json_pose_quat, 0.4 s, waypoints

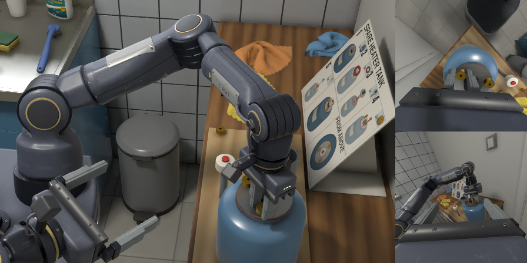R 299 -138 1173, 63 77 -14, 74 -64 -21, 110. L 518 33 981, 0 0 -100, -61 79 0, 26. Base. Camera 448 -664 1773, -6 75 -66, 100 10 2
{"right": {"position": [0.299, -0.138, 1.173], "rotation": [0.343, -0.713, -0.248, -0.559], "gripper": 0.110}, "left": {"position": [0.518, 0.033, 0.981], "rotation": [0.000, -0.322, 0.947, -0.001], "gripper": 0.026}, "base": [0.000, 0.000, 0.000]}

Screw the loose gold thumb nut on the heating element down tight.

{"right": {"rotation": [0.343, -0.713, -0.248, -0.560]}, "left": {"position": [0.521, 0.031, 0.981], "rotation": [0.000, -0.625, 0.780, 0.000], "gripper": 0.038}}
